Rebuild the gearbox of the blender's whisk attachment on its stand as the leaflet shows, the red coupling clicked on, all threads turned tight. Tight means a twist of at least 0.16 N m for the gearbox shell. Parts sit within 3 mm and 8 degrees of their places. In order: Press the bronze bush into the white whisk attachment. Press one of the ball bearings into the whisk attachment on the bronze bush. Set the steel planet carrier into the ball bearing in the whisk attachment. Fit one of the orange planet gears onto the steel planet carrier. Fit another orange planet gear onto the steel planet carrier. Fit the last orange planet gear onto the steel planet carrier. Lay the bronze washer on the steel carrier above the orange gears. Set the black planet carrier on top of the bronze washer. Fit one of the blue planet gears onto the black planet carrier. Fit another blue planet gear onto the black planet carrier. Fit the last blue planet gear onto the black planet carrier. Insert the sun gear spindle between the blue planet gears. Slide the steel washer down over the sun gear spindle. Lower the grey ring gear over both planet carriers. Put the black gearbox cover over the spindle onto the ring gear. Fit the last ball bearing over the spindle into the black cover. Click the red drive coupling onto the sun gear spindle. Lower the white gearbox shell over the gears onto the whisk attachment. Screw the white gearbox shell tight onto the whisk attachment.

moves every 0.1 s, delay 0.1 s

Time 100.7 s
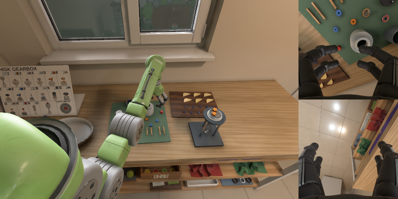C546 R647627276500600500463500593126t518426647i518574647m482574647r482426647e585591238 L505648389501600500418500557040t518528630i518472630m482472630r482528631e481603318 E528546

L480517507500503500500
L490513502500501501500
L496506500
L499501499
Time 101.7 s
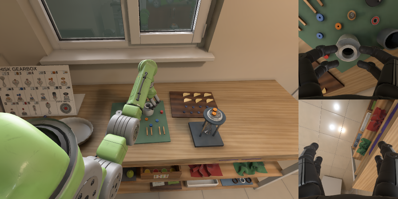C546 R647627276500600500463500593126t518426647i518574647m482574647r482426647e585591238 L500654391500600500419500559040t518528630i518472630m482472630r482528631e479606318 E528546

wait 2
L499499499
hold
L499501499
L499503499
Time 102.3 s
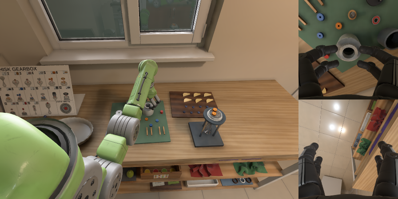C546 R647627276500600500463500593126t518426647i518574647m482574647r482426647e585591238 L500654392500600500419500559040t518528630i518472630m482472630r482528631e479606319 E528546

L499505499
L500506499
L500506500
L499505500
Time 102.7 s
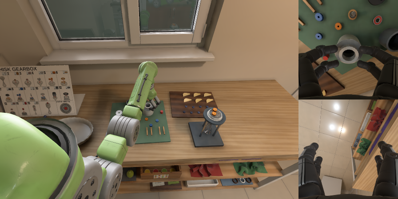C546 R647627276500600500463500593126t518426647i518574647m482574647r482426647e585591238 L500657392500600500419500559040t518528630i518472630m482472630r482528631e479607318 E528546

L499504499
L499503499
hold
hold
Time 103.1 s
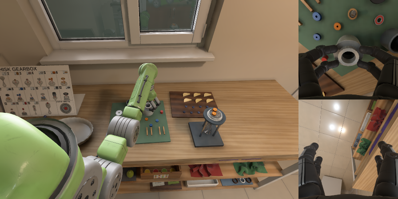C546 R647627276500600500463500593126t518426647i518574647m482574647r482426647e585591238 L500659392500600500419500559040t518528630i518472630m482472630r482528631e479608318 E528546

L500499499
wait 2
Lt500494500i500505500m500505500r500495500
hold
Lm500505500r500495500
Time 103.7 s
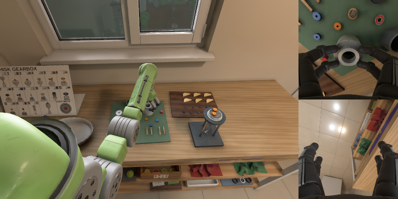C546 R647627276500600500463500593126t518426647i518574647m482574647r482426647e585591238 L500659392500600500419500559033t518523630i518475630m482476630r482525631e479608318 E528546

Lt500498500i500505500m500505500r500495500
Lm500505500r500495500
Lt500503500i500505500m500499500r500495500
Lt500501499i500501499m500502499r500498499
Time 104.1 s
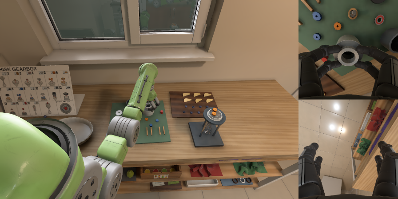C546 R647627276500600500463500593126t518426647i518574647m482574647r482426647e585591238 L500659392500600500419500559028t518523631i518479631m482478631r482521631e479608318 E528546

Lt500498499i500504498m500506498r500495497
Lt500495498i500508496m500509496r500492495
Lr500491496
Lm500508496
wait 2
L499495500
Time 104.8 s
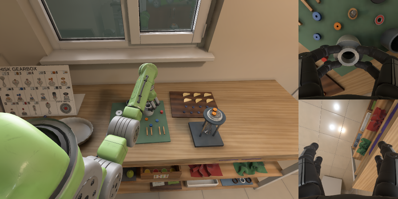C546 R647627276500600500463500593126t518426647i518574647m482574647r482426647e585591238 L500659392500600500419500559028t518522630i518479630m482479630r482521631e479608318 E528546

L500492502
L503492508
L505495514
L506497517
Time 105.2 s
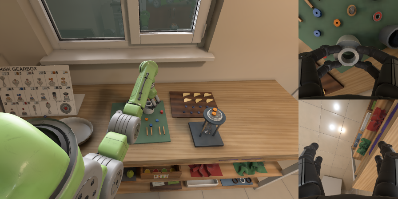C546 R647627276500600500463500593126t518426647i518574647m482574647r482426647e585591238 L501656395500600500419500559028t518522630i518479630m482479630r482521631e479606320 E528546

L507499518
L506501516
L504503513
L502504506
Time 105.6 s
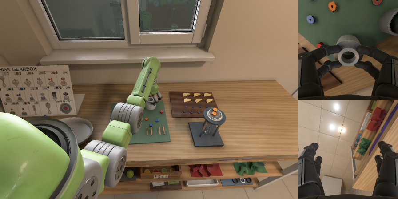C546 R647627276500600500463500593126t518426647i518574647m482574647r482426647e585591238 L504657403500600499419500559028t518522630i518479630m482479630r482521631e482600329 E528546

L500504501
L499503499
hold
hold
